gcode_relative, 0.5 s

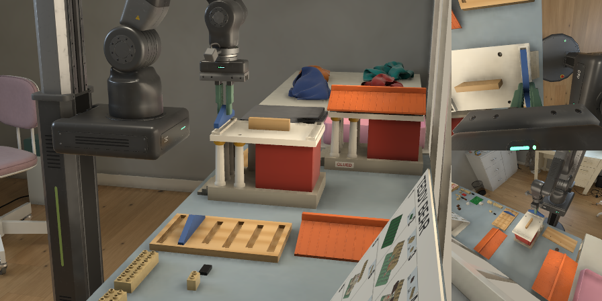R 332 -83 204, 0 0 -100, -100 -1 0, 11. Base. Camera 757 -1552 521, -27 93 -27, 96 27 -1

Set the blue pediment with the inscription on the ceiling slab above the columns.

G91 G1 X0.2 Y-2.6 Z-11.3 A0.0 B0.0 C-0.2 S0.0
